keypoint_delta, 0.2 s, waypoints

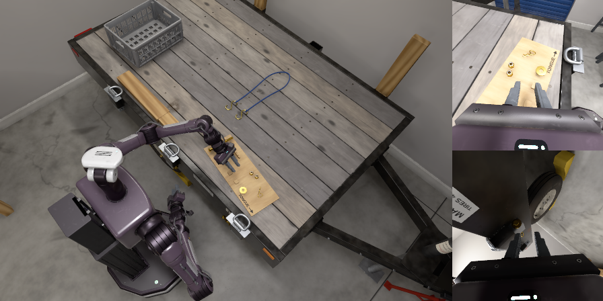R -218 1591 628, -17 42 89, -51 74 -44, 28. L 102 1406 678, 57 70 -42, -59 0 -81, 30. Base. Camera 2246, 3 88 48, 100 -4 0

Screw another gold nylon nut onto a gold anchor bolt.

R500500499499500500500500500 L500500500 B540467499
